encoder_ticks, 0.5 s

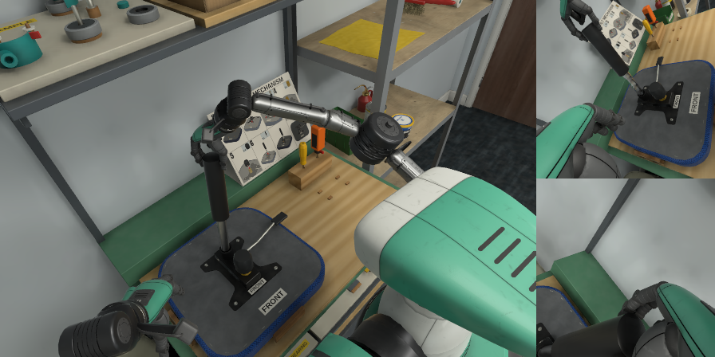R joints 120 8 -80 57 83 -84 33, 592 42 459, -1 -1 -100, 95 32 -1, 41, tips 13 17 124, 23 74 126, 5 72 125, -10 43 56, -22 42 51. L joints 96 96 -50 115 121 -90 -16, 344 338 418, 1 0 -100, -70 71 -1, 96, tips 15 12 123, 21 -106 124, 4 -106 125, -13 -107 122, -28 -104 102. Torso joints 270. Base. Camera -8 368 1027, 55 -46 -69, -69 -72 -8
3409,2134,1141,2700,2995,1097,2418,41,13,17,124,23,74,126,5,72,125,-10,43,56,-22,42,51,3135,3137,1480,3362,3427,1029,1870,96,15,12,123,21,-106,124,4,-106,125,-13,-107,122,-28,-104,102,270,0,0,2048

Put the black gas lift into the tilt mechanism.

3406,2138,1142,2708,2994,1098,2423,26,18,56,111,21,52,119,5,57,120,-11,42,56,-21,41,51,3136,3139,1480,3364,3428,1030,1870,96,15,12,123,21,-106,124,4,-106,125,-13,-107,122,-28,-104,102,270,0,0,2048
